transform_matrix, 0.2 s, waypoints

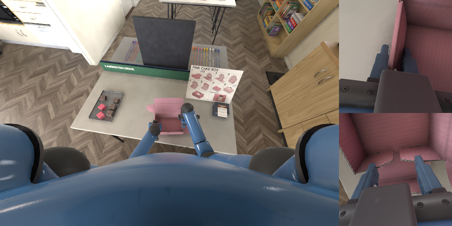R 435 -109 81, 0 1 -100, 100 2 0, 66. L 443 117 36, 56 9 -83, 1 -99 -10, 26. Base. Head 0 63. Camera 91 -1 920, 45 0 -89, 0 -100 0
right matrix: -0.016 1.000 0.001 0.435 1.000 0.016 0.007 -0.109 0.007 0.001 -1.000 0.081; gripper: 0.066
left matrix: 0.831 0.006 0.556 0.443 -0.053 -0.995 0.090 0.117 0.554 -0.104 -0.826 0.036; gripper: 0.026
base: 0.000 0.000 0.000
head: 0.000 1.100

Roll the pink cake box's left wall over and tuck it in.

right matrix: -0.020 1.000 -0.001 0.431 1.000 0.020 -0.002 -0.110 -0.002 -0.002 -1.000 0.071; gripper: 0.068
left matrix: 0.832 0.015 0.555 0.446 -0.055 -0.992 0.109 0.121 0.553 -0.121 -0.824 0.034; gripper: 0.000
base: 0.000 0.000 0.001
